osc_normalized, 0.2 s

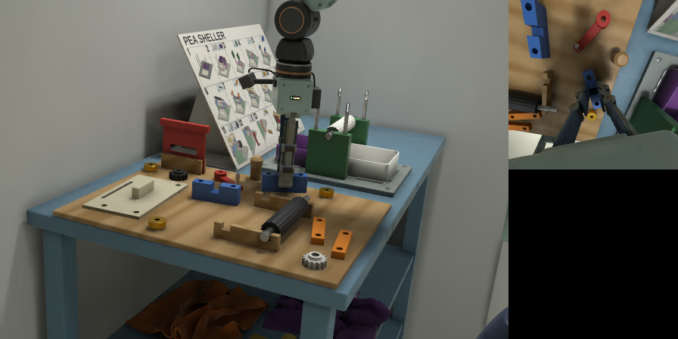R 483 -40 904, 0 1 -100, 47 -88 -1, 19. Base. Camera 116 995 1262, 36 -88 -31, -91 -40 6

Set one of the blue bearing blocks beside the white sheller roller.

[0.001, -0.001, 0.060, 0.000, 0.000, 0.000, 1.00, 0.000, 0.000, 0.000]
